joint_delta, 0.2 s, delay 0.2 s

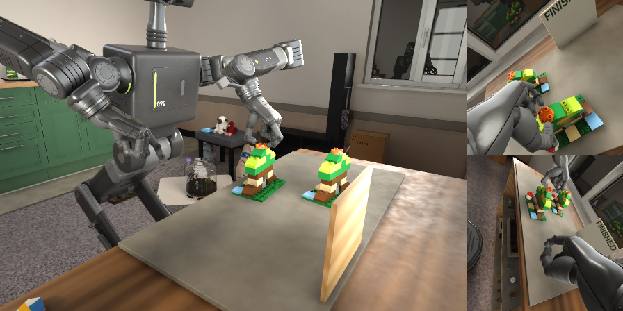R joints 25 118 -29 128 -43 37 128, 342 -329 889, 1 0 -100, 57 82 0, 0, tips 33 78 94, 29 110 121, 5 41 64, -10 37 59, -22 38 55. L joints 112 21 -99 116 65 -85 102, 457 6 877, -6 -3 -100, -100 -6 6, 20, tips 17 -22 106, 17 -70 107, 6 -44 65, -10 -41 58, -21 -42 53. Torso joints 187. Base. Camera 880 -691 1117, -57 76 -31, 80 60 1

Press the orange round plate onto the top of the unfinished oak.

Rt500500500i500499500m500500500r500500500l500500500 L513499504511497484505491t500492499i501505499m500501508r500501508l500503507 B500500500
